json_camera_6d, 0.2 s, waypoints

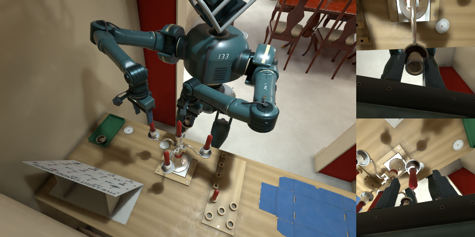R -143 -11 790, -2 64 77, -74 -53 42, 66. L 49 8 940, -4 67 74, -80 -46 37, 38. Base. Camera 961, 1 -64 -77
{"right": {"position": [-0.143, -0.011, 0.790], "rotation": [-0.675, 0.560, -0.480, -0.738, -0.526, 0.423], "gripper": 0.066}, "left": {"position": [0.049, 0.008, 0.940], "rotation": [-0.592, 0.582, -0.558, -0.805, -0.460, 0.374], "gripper": 0.038}, "base": [0.000, 0.000, 0.000]}

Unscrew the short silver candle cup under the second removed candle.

{"right": {"position": [-0.143, -0.011, 0.789], "rotation": [-0.675, 0.560, -0.481, -0.738, -0.526, 0.423], "gripper": 0.066}, "left": {"position": [0.048, 0.008, 0.939], "rotation": [-0.909, 0.289, -0.299, -0.415, -0.684, 0.600], "gripper": 0.038}, "base": [0.000, 0.000, 0.000]}
